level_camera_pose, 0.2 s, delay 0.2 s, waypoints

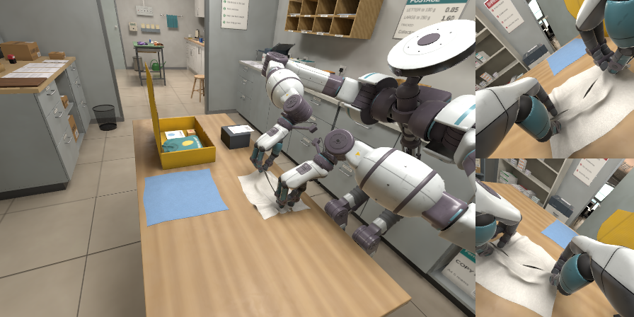R 137 468 724, -4 100 -2, -90 -4 -44, 0, tips 23 55 150, 24 73 154, 6 65 151. L 205 505 568, -4 100 -2, 94 4 35, 2, tips 21 -43 152, 24 -77 154, 9 -54 90. Base. Camera 525, 4 52 86, 100 -7 0
R534617431496600498410496456000t500500500i500500500m500500500 L551626392496600498594504535002t500500500i500500500m500500500 B500500500

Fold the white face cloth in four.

R534617431498600498410497456000t503527487i504474489m501494497 L551627392497600498594503535000t503476492i504525491m500500498
